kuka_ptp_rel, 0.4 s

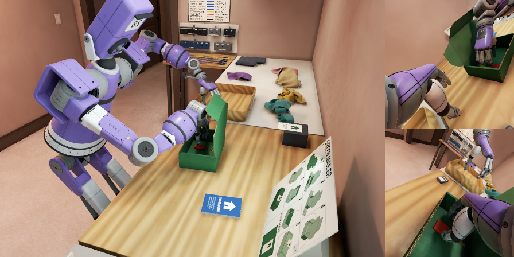R joints 76 -1 -63 87 59 -75 -25, 407 198 56, 1 0 -100, -8 100 0, 39, tips 15 21 124, 21 75 125, 4 75 125, -12 77 122. L joints 78 111 -75 113 140 -26 -59, 386 435 142, 17 -9 -98, -88 43 -19, 62, tips 15 -8 125, 21 -85 125, 4 -86 125, -12 -86 122. Torso joints 412. Base. Camera 758 -878 701, -30 84 -46, 94 33 -1

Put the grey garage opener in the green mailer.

R: PTP_REL {A1 0.34, A2 -0.03, A3 0.30, A4 0.42, A5 0.18, A6 -0.57, A7 0.39}
R: GRIP(44.8)
R: SET_thumb({thumb_x -0.1, thumb_y 3.4, thumb_z 0.1})
R: SET_middle({middle_x -0.1, middle_y -1.3, middle_z 0.4})
L: PTP_REL {A1 -1.24, A2 0.78, A3 0.37, A4 1.01, A5 -1.06, A6 1.05, A7 1.58}
L: GRIP(62.0)
